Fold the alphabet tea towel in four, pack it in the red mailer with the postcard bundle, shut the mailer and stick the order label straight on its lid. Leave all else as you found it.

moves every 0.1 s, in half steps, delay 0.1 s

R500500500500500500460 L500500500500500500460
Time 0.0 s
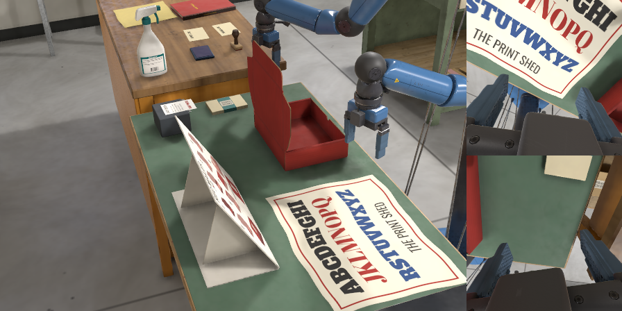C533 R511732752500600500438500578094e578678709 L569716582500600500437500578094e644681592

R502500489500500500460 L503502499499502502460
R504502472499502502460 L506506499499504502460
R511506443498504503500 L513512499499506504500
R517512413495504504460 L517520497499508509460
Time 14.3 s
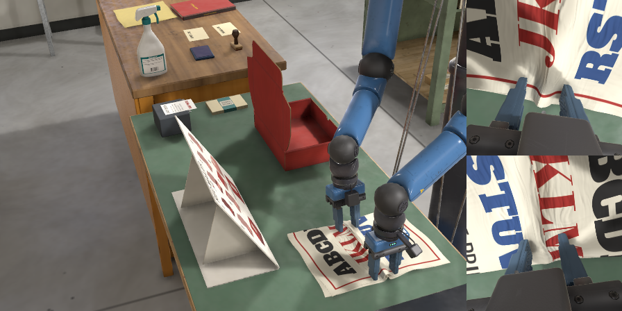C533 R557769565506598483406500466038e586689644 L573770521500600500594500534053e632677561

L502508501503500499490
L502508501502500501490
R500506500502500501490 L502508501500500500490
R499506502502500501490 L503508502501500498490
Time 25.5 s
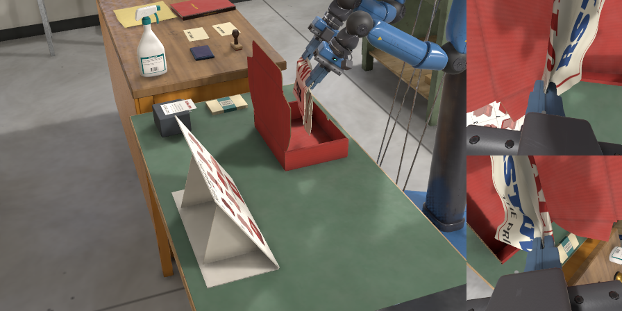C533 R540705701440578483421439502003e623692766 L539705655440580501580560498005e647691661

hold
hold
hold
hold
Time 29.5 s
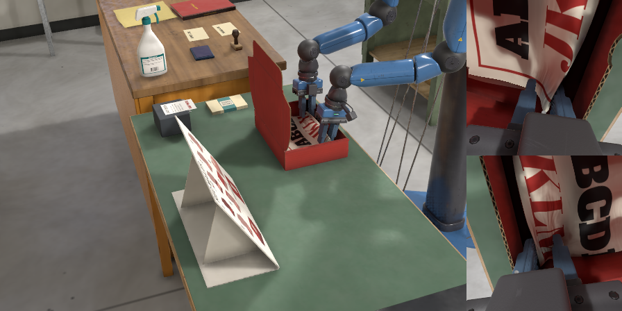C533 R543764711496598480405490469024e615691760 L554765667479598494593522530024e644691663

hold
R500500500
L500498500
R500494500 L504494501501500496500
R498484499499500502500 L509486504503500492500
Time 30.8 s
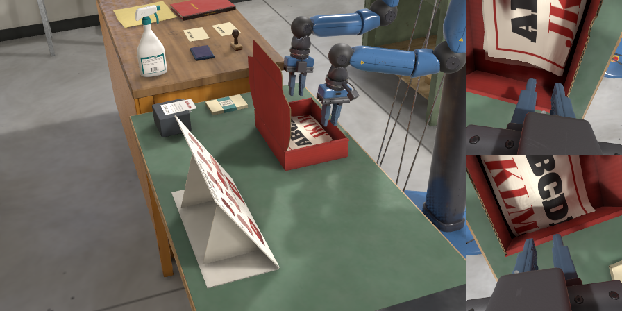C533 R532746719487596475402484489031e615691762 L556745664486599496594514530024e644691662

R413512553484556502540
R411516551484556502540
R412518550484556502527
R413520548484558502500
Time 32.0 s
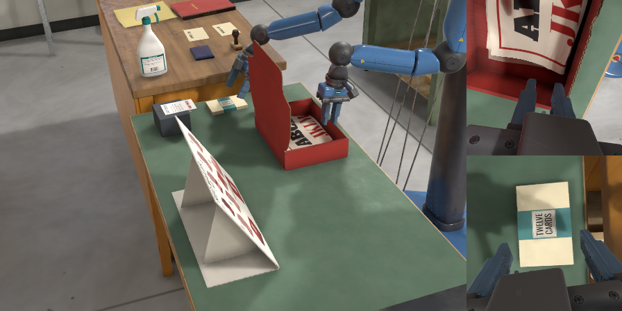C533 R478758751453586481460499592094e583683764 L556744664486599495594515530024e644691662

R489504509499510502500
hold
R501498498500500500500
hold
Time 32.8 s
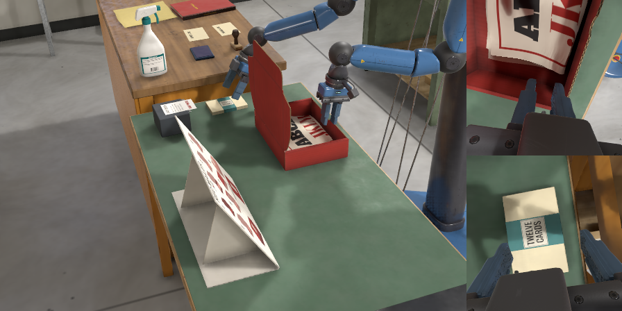C533 R475760753452586483466500594094e579681764 L556744664486599495594515530024e644691662

R500532500
R500532500
R500526500500500500485
R503522499
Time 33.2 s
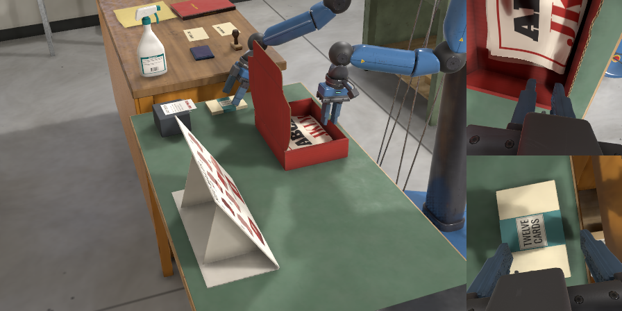C533 R474765753451585482466500594094e575678764 L556744664486599495594515530024e644691662

R504522501
hold
hold
hold
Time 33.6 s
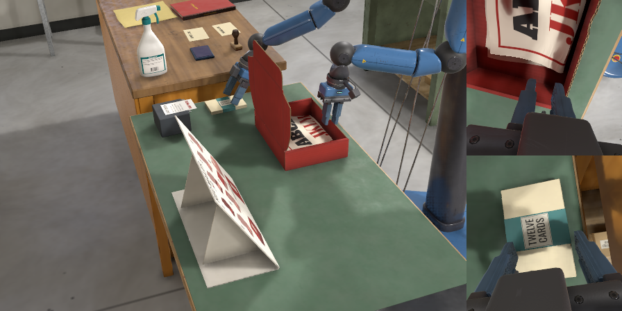C533 R475765752451585481466502594079e573677764 L557744664486599495594515530024e644691662

hold
hold
hold
R502510504506500499515
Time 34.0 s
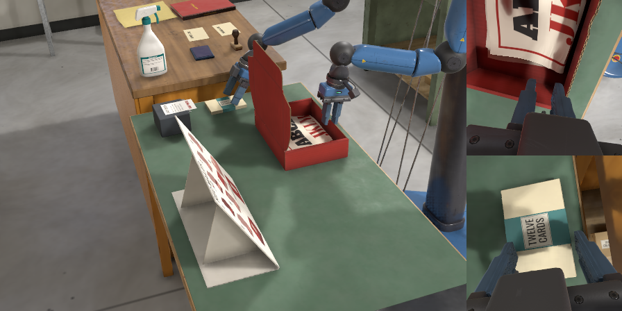C533 R475765752451585480466502594079e573677764 L557744664486599495594515530024e644691662

R502498504
R502482504
R501466503
R503466502
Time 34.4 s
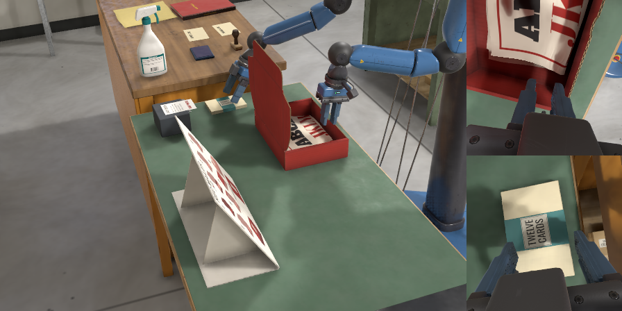C533 R475763753452586482466501594084e576679764 L556744664486599495594515530024e644691662

R504474501
R503486499
hold
hold
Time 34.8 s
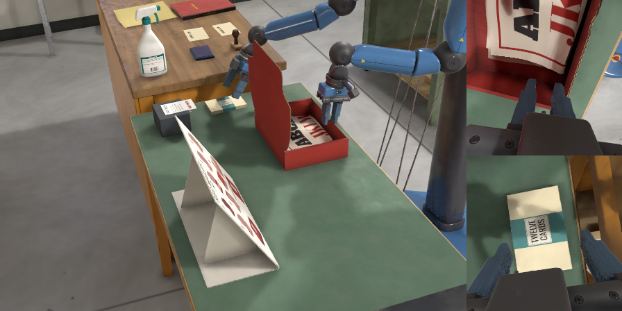C533 R475758753452586482466500594094e579681764 L556744664486599495594515530024e644691662

R499502502
R500500500
R502498489502500501500
R500496478
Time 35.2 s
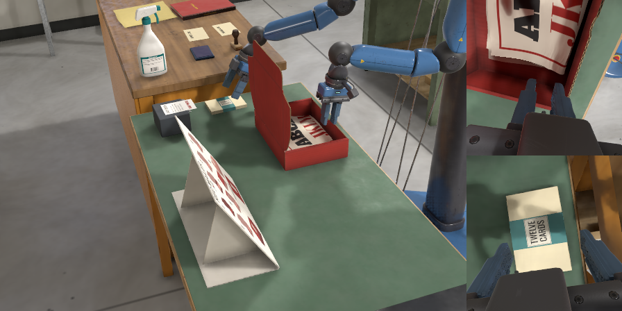C533 R475759752452586483466500594094e579681764 L556744664486599495594515530024e644691662

R500496471
R498496470500502500500
R500496471
R499496476499502502500
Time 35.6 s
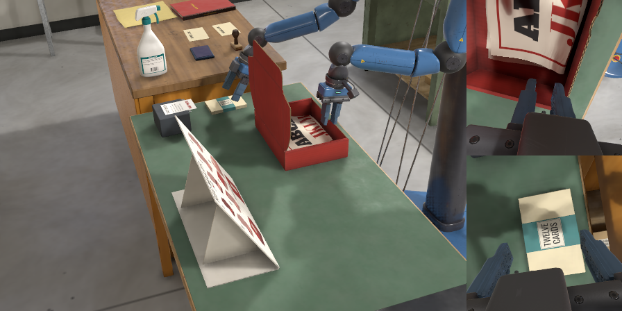C533 R475758746451586484467499594094e579681762 L556744664486599495594515530024e644691662

R500498486
R501500496500500500500
hold
hold
B499499499
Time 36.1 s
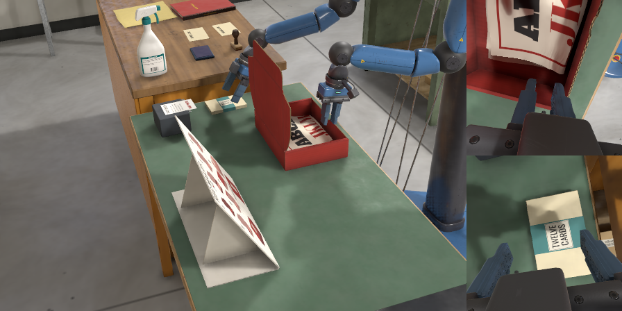C533 R475758744451585484468499595094e579681760 L556744664486599495594515530024e644691662

B498494499
B497487500
B496484501
B497490500
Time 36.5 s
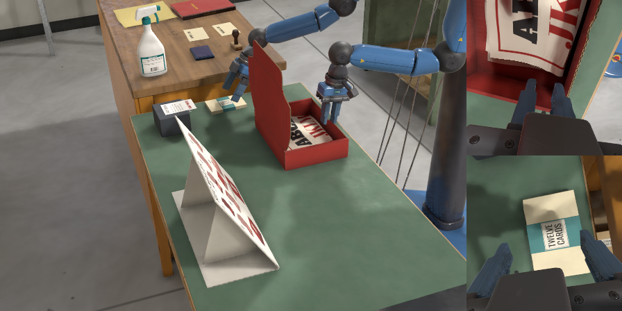C533 R475757746451586484468499595094e579681763 L556744666486599496594515530024e644691665

hold
hold
hold
hold
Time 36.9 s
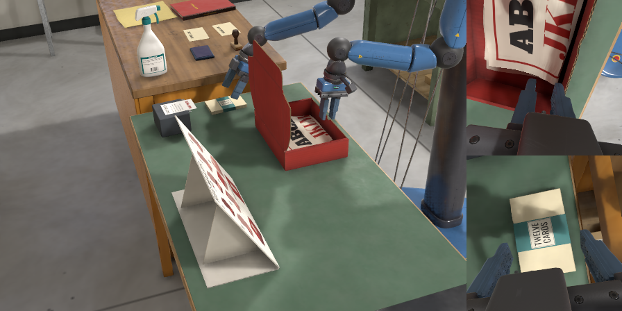C533 R475758750451585483468500595094e579681766 L556744670486599495594515530024e644691668

hold
hold
hold
hold
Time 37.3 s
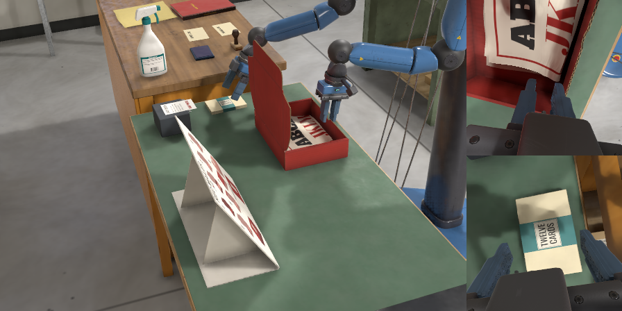C533 R475758749451585484468499595094e579681766 L556744669486599496594515530024e644691667

hold
R501506496
R499514497
R500526500499498502500
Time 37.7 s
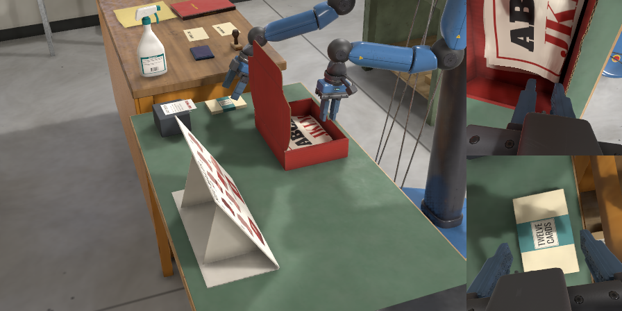C533 R475759749451585484468499595094e578680766 L556744669486599495594515530024e644691668

R501536503
R501536503
R500528500500500500485
R501518498
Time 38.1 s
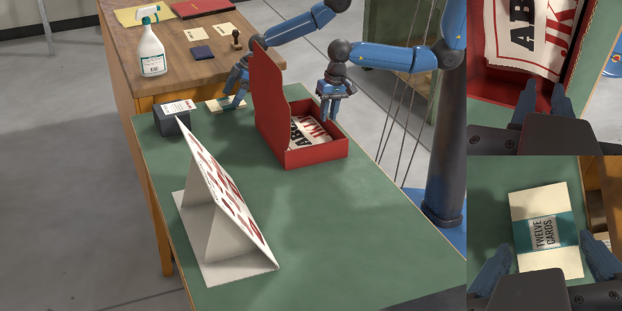C533 R475765749450585483467500594094e575678766 L556744670486599495594515530024e644691668

R501508498
hold
hold
hold
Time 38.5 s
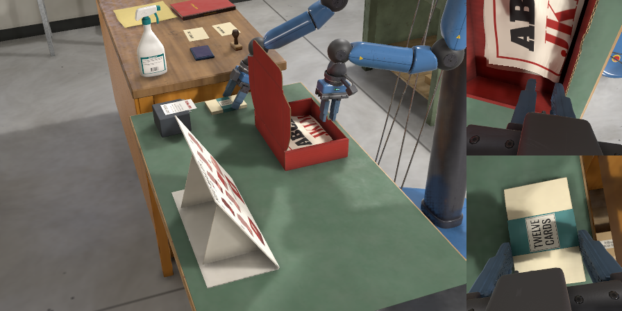C533 R475768749450585483467499594089e572677765 L556744669486599495594515530024e644691668

hold
hold
hold
R500490500
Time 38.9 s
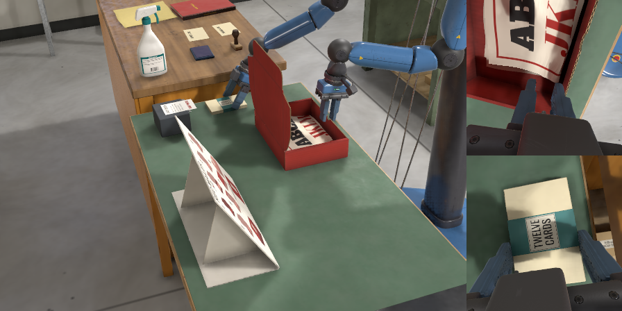C533 R475768749450585483467499594089e573677765 L556744669486599495594515530024e644691668

R501476498
R507456497 L501498498
R521446497 L502496497500502500500
R545446496504500498500 L503496492500504500500
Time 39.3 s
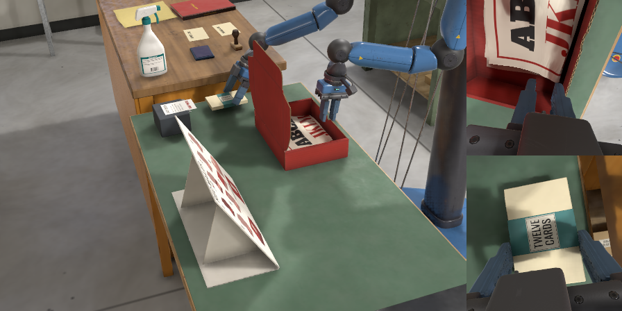C533 R476761749451585483467500594089e577680766 L556744669486599495594515530024e644691668

R571454494505502496500 L503494488501504498500
R594464488506502494500 L502490482501506498500
R610472479506500494500 L502488479499508497500
R610474464507500497500 L503488478499510497500
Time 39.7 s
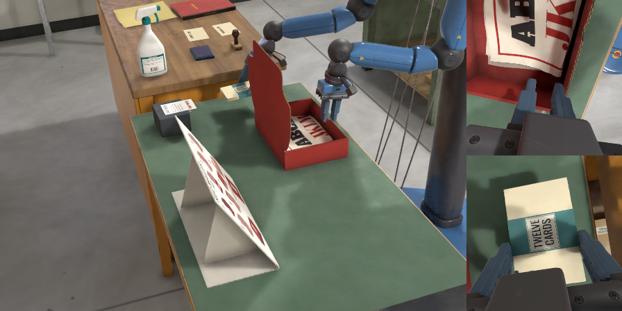C533 R496751746454588488468496595089e602689767 L556742666487599496596513525024e643691667

R603474448507498497500 L503488478499510497500
R592474429506496499500 L503488478499508497500
R579476413503494502500 L502488479501506498500
R564478399 L503492485501506498500
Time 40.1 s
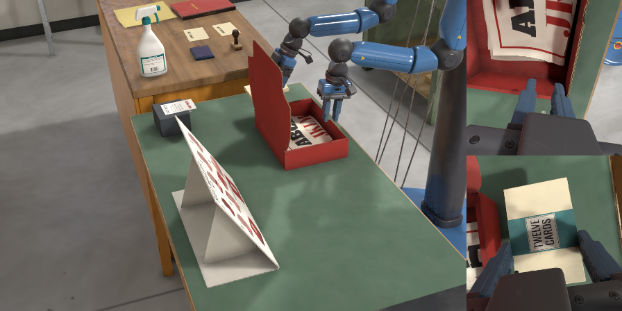C533 R517745732454588491466492594089e618692768 L557740661489599498598512519024e643691666

R555484388498496503500 L500494488498506499500
R547490382495498504500 L500496493
R543496380493500503500
R538502377492502504500
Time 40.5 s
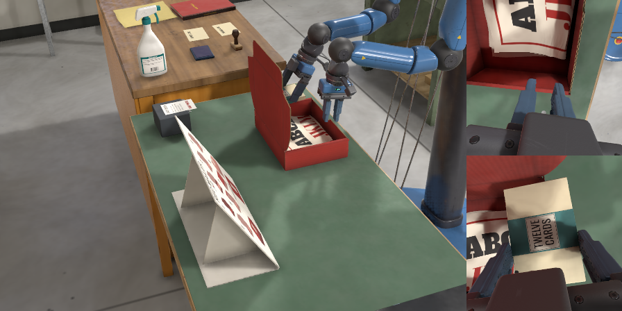C533 R527743711452587489465493593089e618692767 L557739659489599497598511516024e642691666

R536506380491502503500
R531516396490502501500
R525528416493504500500
R516544443494502501500
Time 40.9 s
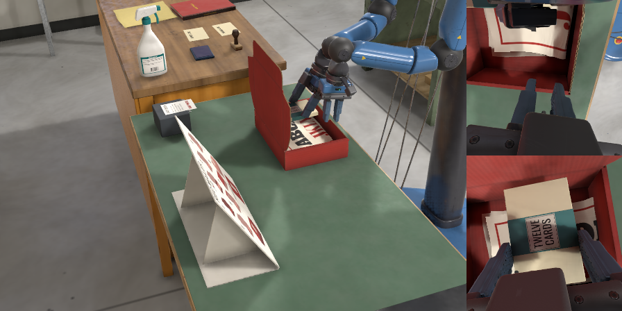C533 R535747685450585485468498595089e612690757 L557739659489599497598511516024e642691666

R508554469
R503560488498500499500
R502560497
R502552501
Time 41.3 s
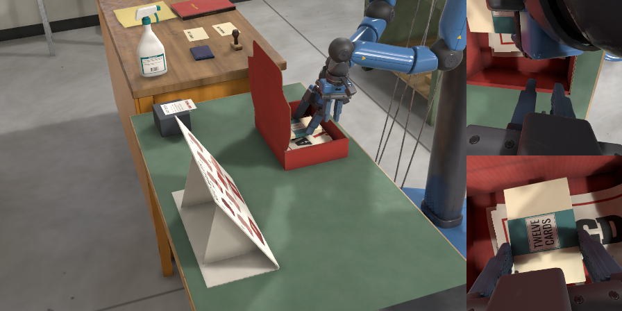C533 R536758680450585484469499595089e611690754 L557739659489599497598511516024e642691666

R502540501499500502510
R500522500
R500508500
R500502500
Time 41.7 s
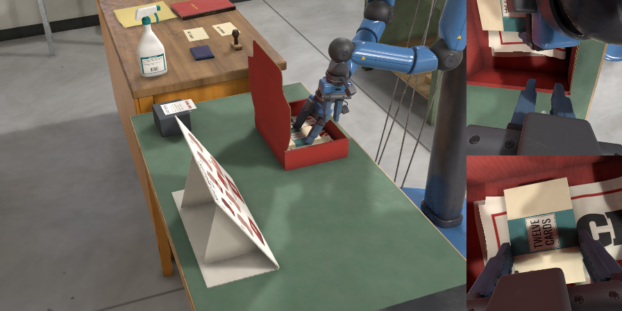C533 R536766680449585484469500595090e609689752 L557739659489599497598511516024e642691666

hold
hold
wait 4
L501500498
hold
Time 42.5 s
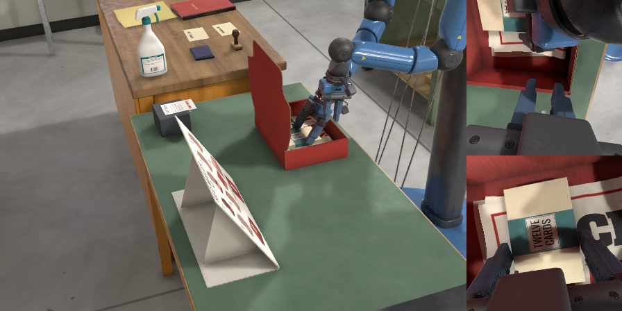C533 R536766680449585484468500595094e609689752 L557739659489599497598511516024e642691666

hold
hold
R500488500
R500472500
R502450501
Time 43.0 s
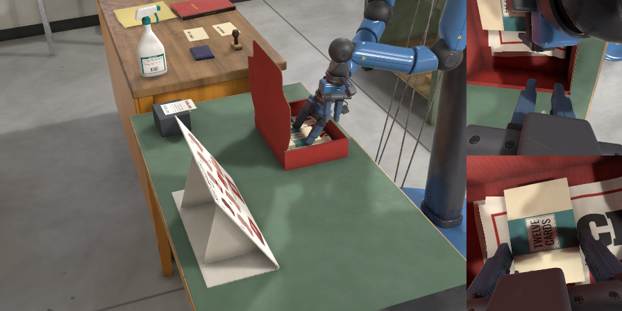C533 R536765680449585484468500595094e609689752 L557739659489599497598511516024e643691666

R501432503501498498500 L500498500
R496422509501492498500 L498492496501498503500
R490420519503484499460 L495486489502496504503
R482426541506470499460 L492476480503494509500
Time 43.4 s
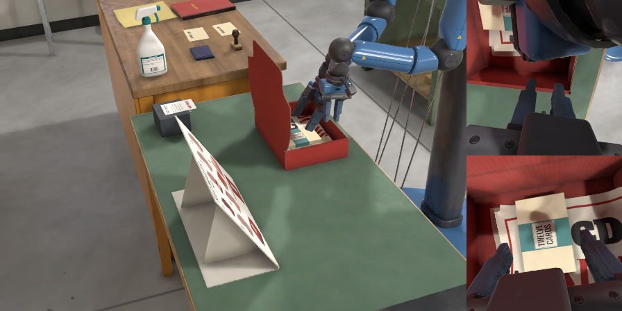C533 R536751681451585482466500594094e611690756 L557738659488599497598512516024e643691666

R476432558508456498460 L488464471506492513500
R475438574511448498500 L491456463507492512500
R478442584512442496460 L495450456508492510500
R487448585512442496460 L503448456507492507500
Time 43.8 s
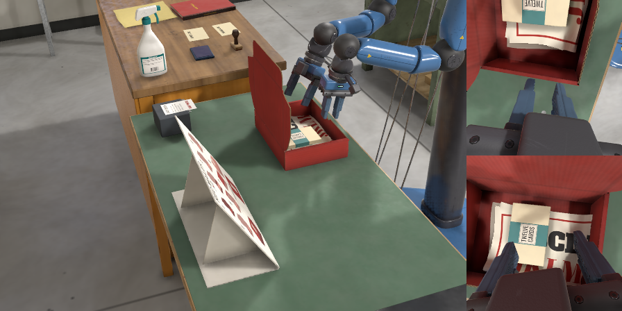C533 R531735693459587473439495579070e614691763 L555731652481598500596519522027e643691665

R496454579511448498470 L509452461508494503500
R499466559509462497500 L510464471507498500500
R501478539507476497500 L508474481
R501490520504488498500 L504486491501500498500
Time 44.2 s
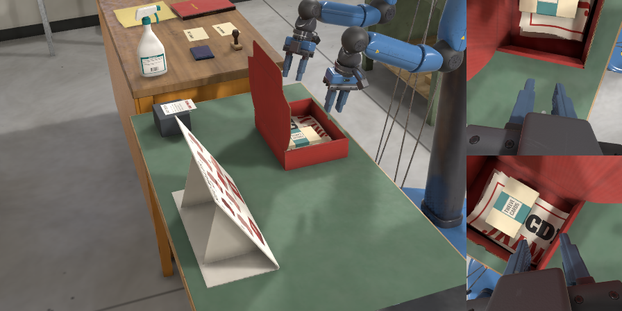C533 R530725710473590467414492550034e614691766 L556721644477597506594520527027e642691663

hold
L500500500
hold
hold
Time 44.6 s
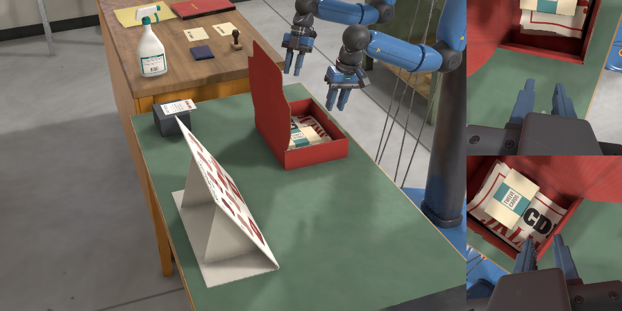C533 R530724712475591467411493546026e614691766 L557719643478597506594520528027e641690663

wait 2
B500501500
B501507498
B503517495
B504521494
B502515496
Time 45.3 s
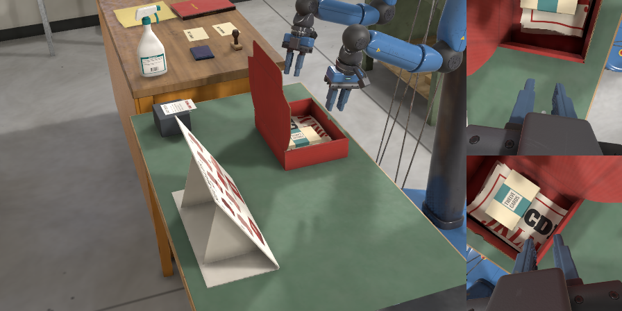C533 R530724711475591466412493546026e615691763 L557719641478597506594520527027e641690659

hold
hold
hold
hold
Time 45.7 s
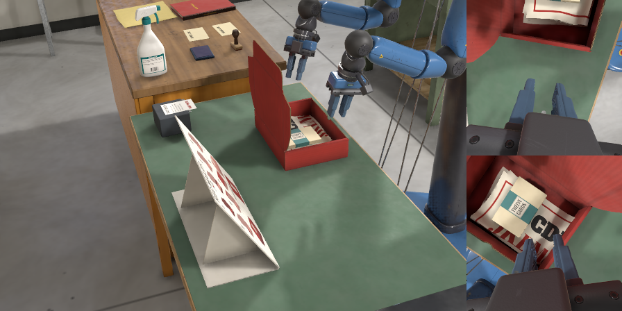C533 R531724705475591468412492547026e615691759 L557720635478597507594519526027e641690655

hold
hold
hold
hold
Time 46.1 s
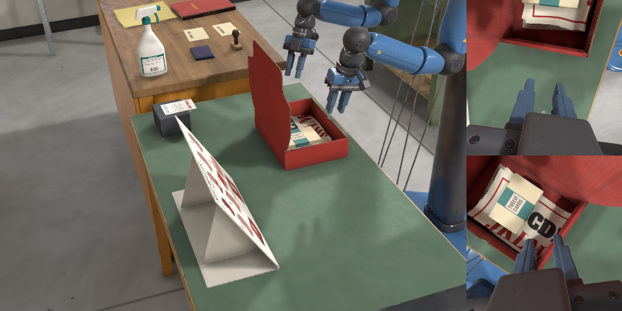C533 R531724708475591467412493547026e615691760 L557719638478597506595520526027e641690656

hold
R497498508500498500500 L497496505
R485494512501492498500 L488494497501500498500
R467490517504482498500 L475494483505500496500
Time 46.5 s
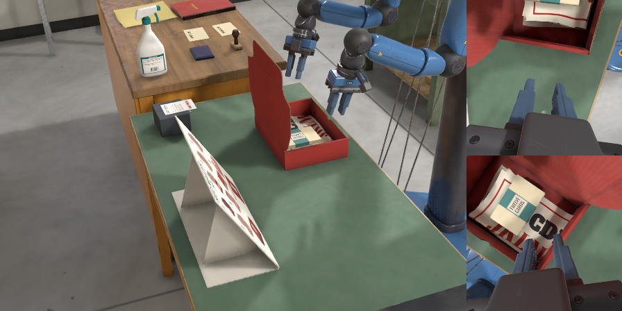C533 R531724707475591467412492546026e615691759 L557719637478597506594520526027e641690656

R442482526507468497500 L453490469509500494500
R420476538509454494500 L435484457511498491500
R400470549512446493500 L422478451512498489500
R393466557512442493500 L416476449515498488500
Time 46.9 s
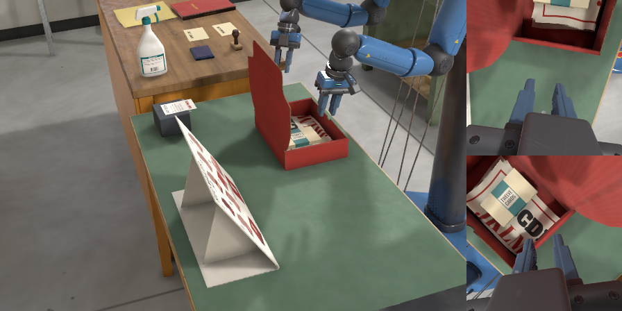C533 R516719714488594467402494519026e593686755 L545716630484598513595512528027e622684647

R400466557512442493500 L418476453514498490500
R414470551511448495500 L431478459511500491500
R439476539508462496500 L452482468507500493500
R463482523506476499500 L471488479505500496500
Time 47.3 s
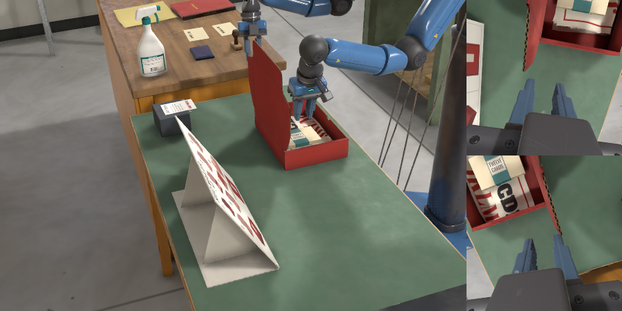C533 R497713725504596472402498481026e572675754 L530712621491597522596502529027e606675639

R483490511 L488494490
R496496502502498501500
R502500501
hold
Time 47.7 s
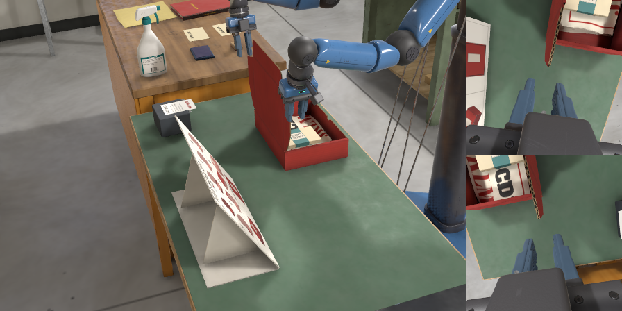C533 R491711728508596475404500471026e565669754 L526711617493597525596500529027e601670636

hold
hold
R499500497
R499500497 L501500498
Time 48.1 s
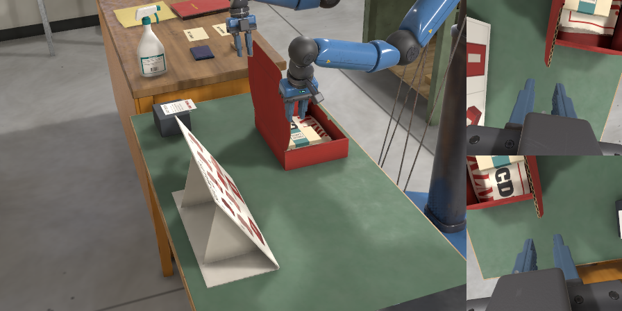C533 R491711728508597475404500471026e565670754 L525711618493597524596500529027e601670636

R499500497
L500500500
hold
hold
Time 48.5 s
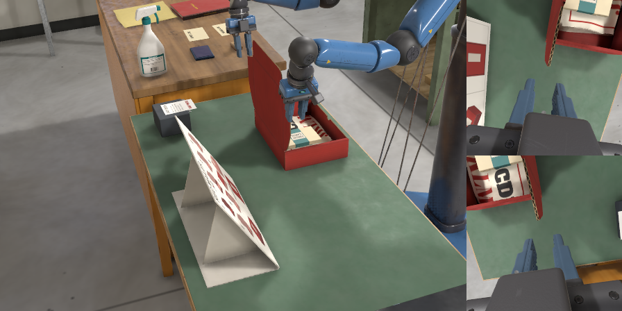C533 R491711727508597475404500471026e565669754 L526711617493597524596500529027e601670636

R504502491 L498500511
R508504477 L493504524
R512506460 L490506541
R515506448 L485508552
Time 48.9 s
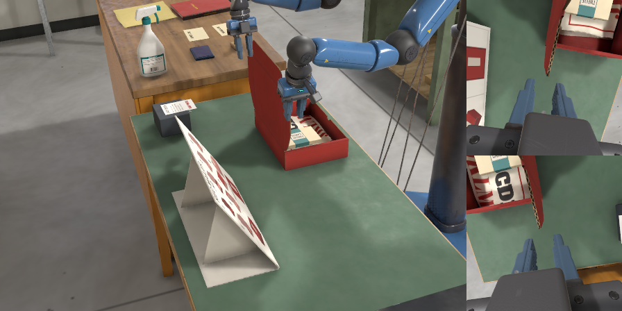C533 R492712724507597475404500471026e565670753 L524712621493597524596500529027e601670637

R517508449 L485508552
R515508455500500500482 L486506546500500500481
R510504471 L492504531
R504500486 L497502515
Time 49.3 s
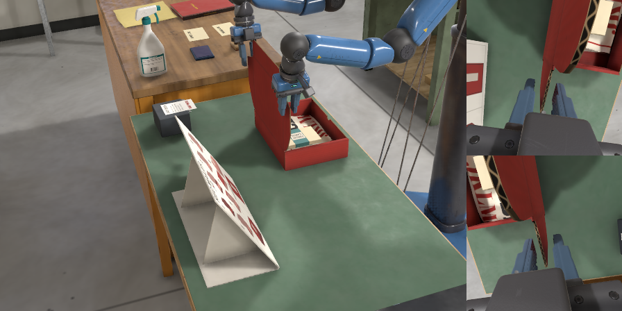C533 R496714713507597475404500471026e567671749 L521713632493597524596500529027e600671642

R502500494 L499500504
R501500498
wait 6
R502498501 L502496501
hold
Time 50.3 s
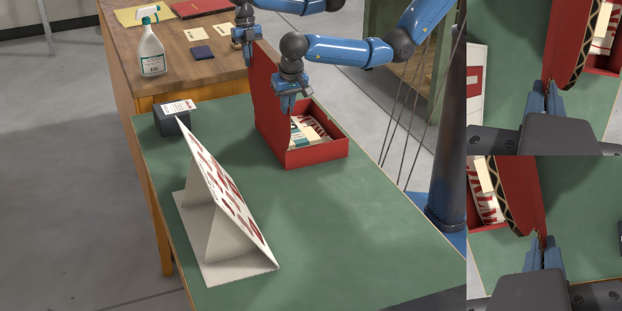C533 R496714712507597475404500471007e567671748 L521714633493597524596500529007e600671643

hold
L500498500
hold
R503500499 L500498500502498501500
R504500501500508500500 L502498501502490501500
R507500500500518500500 L506498502500482500500
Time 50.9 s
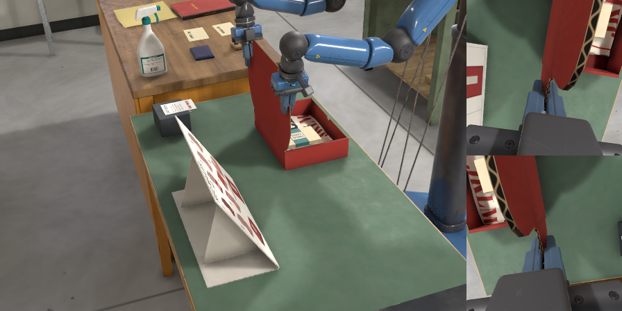C533 R496714713507597475404500471007e568671748 L521713633493597524595500530007e600671643

R510498499500532500500 L509498504499468502500
R514498500500546500500 L513498509499456502500
R519498500499554502500 L517498511501446503500
R522500500498560503500 L517500514501440503500
